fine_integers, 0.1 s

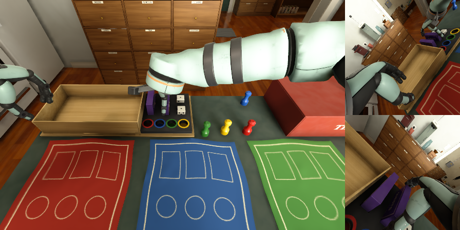R 645 27 55, 7 3 -100, 100 -2 7, 81, tips 13 -20 98, 18 99 98, 3 99 100. L 494 278 171, 0 0 -100, -98 17 0, 35, tips 12 -15 104, 18 -63 106, 3 -63 105. Base. Head 0 28. Camera 267 2 400, 66 0 -75, 0 -100 0
64526,2694,5466,22217,21719,1102,8060,1341,-2007,9822,1773,9874,9847,324,9879,10006,49354,27837,17065,20179,-24070,86,3525,1225,-1512,10430,1780,-6319,10558,342,-6275,10487,0,0,0,19,4878

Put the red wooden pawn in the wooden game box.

64525,2695,5463,22216,21720,1103,8060,1242,-2007,9822,1780,9847,9864,328,9942,10046,49360,27840,17051,20182,-24074,74,3522,1227,-1523,10431,1775,-6390,10553,346,-6205,10487,-9,1,1,21,4879
